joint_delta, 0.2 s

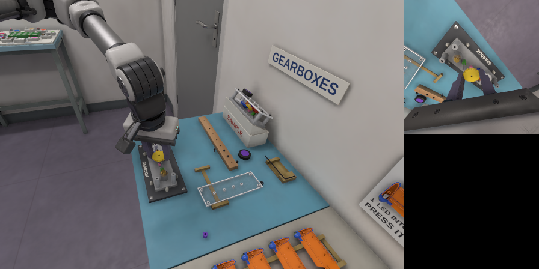R joints -17 96 104 129 102 81 48, 536 -251 64, 17 5 -98, -32 95 -1, 34. Torso joints 650. Base. Camera 241 -512 444, 70 33 -63, 47 -88 5

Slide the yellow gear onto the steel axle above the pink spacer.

R502496508497508496499496
